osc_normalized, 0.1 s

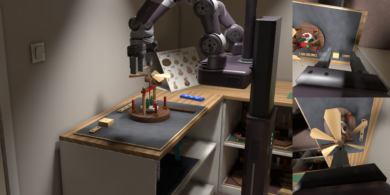R 473 -37 318, 1 -19 -98, 100 5 -1, 3. L 417 220 332, 0 0 -100, 6 100 0, 57. Base. Camera -410 1840 728, 42 -87 -28, -90 -43 0

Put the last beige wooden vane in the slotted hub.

[0.000, 0.007, -0.050, 0.000, 0.000, 0.000, 1.00, 0.000, 0.000, 0.000, 0.000, 0.000, 0.000, -0.22, 0.000, 0.000, 0.000]
